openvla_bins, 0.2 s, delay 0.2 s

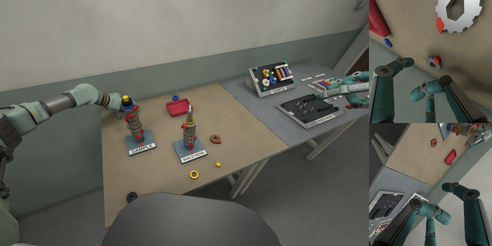R 393 -66 400, -43 9 90, -43 -90 -11, 50, tips 0 28 102, 31 17 147, -31 18 147. L -291 -83 795, 37 12 92, -40 92 4, 65, tips 0 -28 102, 40 -23 147, -40 -23 147. Base. Head 7 45. Camera 550, 0 -70 -71

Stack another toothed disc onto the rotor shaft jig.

128 128 128 128 128 128 91 128 128 128 128 128 128 128 128 128 128 128 128 128 128 128 117 128 128 128 128 128 128 128 128 128 128 128 128 128 128
